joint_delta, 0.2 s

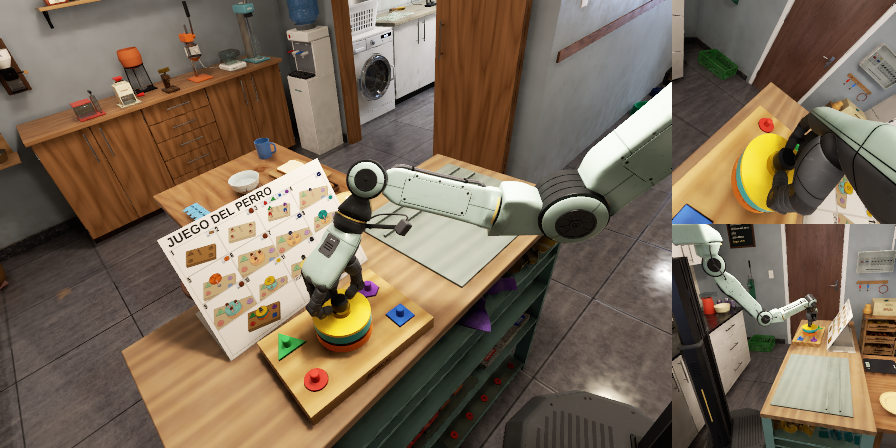R joints -12 29 76 29 -82 -51, 671 241 1011, 1 -1 -100, 41 91 -1, 21, tips 22 28 129, 23 84 130, 8 52 89, -13 48 79. Torso joints 809. Base. Camera 388 665 1590, 42 -69 -59, -89 -43 -13

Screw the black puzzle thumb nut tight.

R513566387566432312499t500502500i500499500m500500500r500500500
